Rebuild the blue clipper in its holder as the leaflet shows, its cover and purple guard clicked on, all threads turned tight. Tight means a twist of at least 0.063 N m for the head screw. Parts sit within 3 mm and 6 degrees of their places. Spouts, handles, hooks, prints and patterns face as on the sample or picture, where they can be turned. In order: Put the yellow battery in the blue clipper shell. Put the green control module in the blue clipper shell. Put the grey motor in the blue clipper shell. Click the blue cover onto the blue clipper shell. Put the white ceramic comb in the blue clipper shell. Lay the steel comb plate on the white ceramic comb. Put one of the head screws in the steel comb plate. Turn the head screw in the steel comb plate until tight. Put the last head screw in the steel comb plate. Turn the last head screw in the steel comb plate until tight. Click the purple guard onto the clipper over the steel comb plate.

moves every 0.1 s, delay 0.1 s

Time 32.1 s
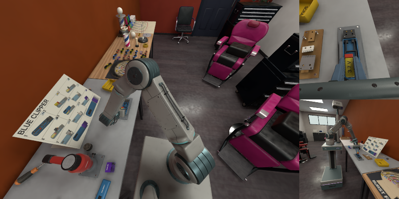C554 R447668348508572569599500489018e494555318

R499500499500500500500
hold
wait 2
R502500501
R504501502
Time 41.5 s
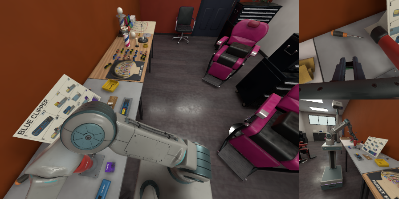C554 R383637233436567536550501587015e467554272

R512461561500527499500
R516470565499526499500
R520480568500524500500
R523488569500523500500
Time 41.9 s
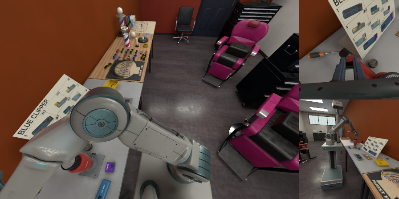C554 R388623257454568556577500563015e475546276

R527496568500521500500
R529501567500520499500
R532505565500519499500
R533509564500518500500
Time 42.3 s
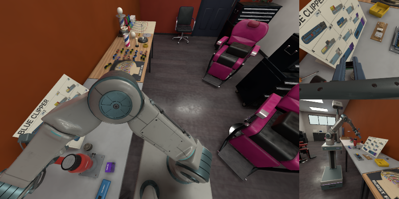C554 R398621284472568567592500539015e482541283

R534513562500516500500e516497522
R535516561500515500500e514499523
R536520558501514500500
R537522557501513500500
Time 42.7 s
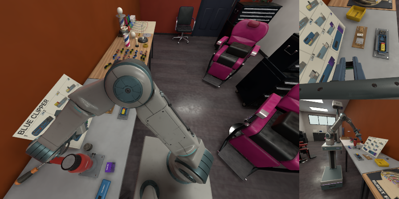C554 R412627309487568572599500517015e489540291

R538526554501512500500
R538529553501511500500
R537533550501509500500
R536535548501508500500
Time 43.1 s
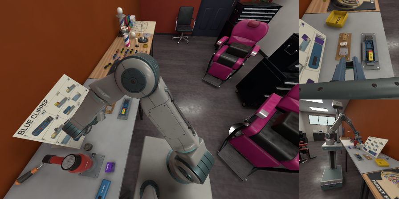C554 R427638331499567574600500501015e493541299

R536539546502507500500
R535543543502506499500
R532545538502504499500e498524528
R529543533502503499500e498526527
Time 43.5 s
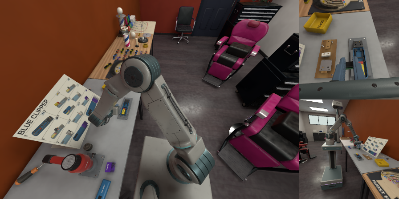C554 R441654349507565575600500492015e493547309

R522535524
R514524515501501500500
R507512506
R503504502
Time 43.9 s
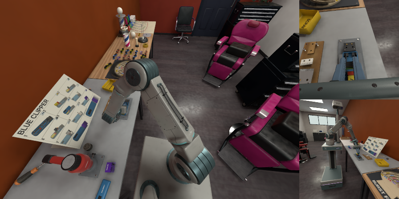C554 R449666358509564576599499489015e493555317

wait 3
R500500500
R500502500
R500505500
R500506500
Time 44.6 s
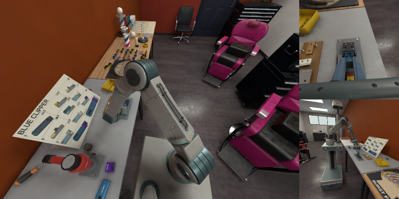C554 R449667358509564576599500489015e492556318

R500506500
R500506500
R500506500500500501500
R500506500
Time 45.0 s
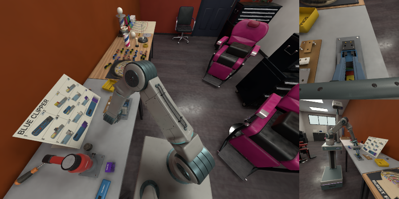C554 R449669358509564576599499489015e491558319

R500506500
R500506500
R500506500
R501506500
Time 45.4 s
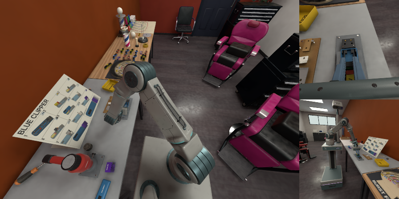C554 R449672358508564576599500489015e490560320

R501506500
R500506500
hold
R500500500500500500500
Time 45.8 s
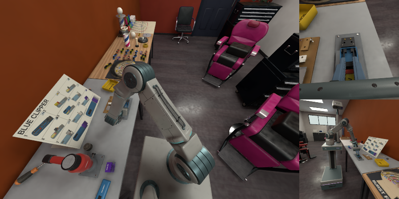C554 R449673358508563577599500489015e489561321

R500500500499500500500
hold
hold
hold
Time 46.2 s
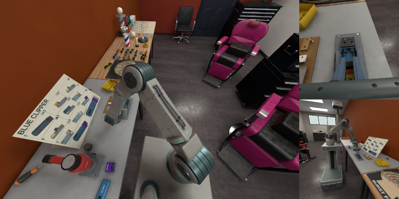C554 R449673358508564576599500489015e489561320

hold
R500500500500500500512
hold
hold
R503494501
